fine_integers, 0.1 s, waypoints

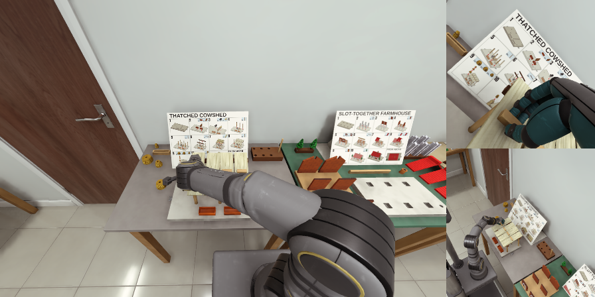R 416 257 184, 23 3 -97, 97 -1 23, 8, tips 13 29 104, 20 49 105, 5 50 105. Base. Camera 22 158 663, 74 -2 -68, -2 -100 0
41635,25656,18440,21205,20997,2788,804,1275,2898,10392,1979,4947,10527,487,4977,10463,0,0,0

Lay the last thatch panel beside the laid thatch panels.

41648,25319,18331,21212,20993,2794,0,1470,4377,9819,1883,4265,10299,534,4344,10187,-6,0,1
